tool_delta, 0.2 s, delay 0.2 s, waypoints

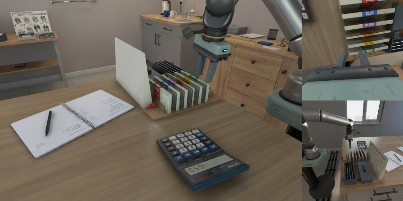R 170 242 599, -6 99 12, -42 -14 90, 39. Base. Camera 350, -1 49 87, 100 1 0

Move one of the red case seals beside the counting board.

R431549542507500498500 B500500500
